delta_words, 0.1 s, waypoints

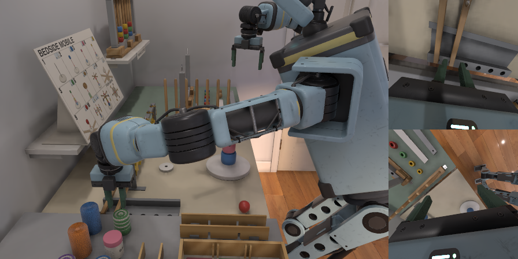R 227 331 1338, 0 100 0, 88 0 -48, 110. L -236 590 729, 0 100 -1, 100 -1 -4, 28. Base. Camera 653, 0 43 90, 100 1 0

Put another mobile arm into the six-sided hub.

R right 0 tipaway 0 L left 2 down 19 away 5 tipaway 0
